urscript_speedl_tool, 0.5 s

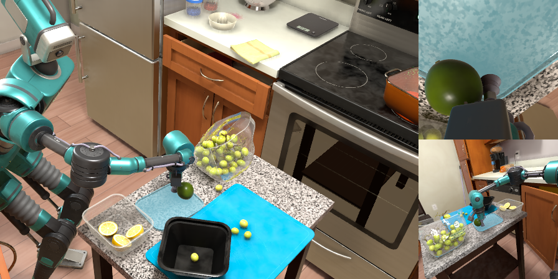R -21 1044 1070, 0 100 0, -100 0 -6, 40. Camera 1817, 5 61 79, 100 -8 0

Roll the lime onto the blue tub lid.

speedl(in_tool([0.021, -0.022, 0.001, 0.00, 0.00, 0.00]), a=5)
rq_move(0)
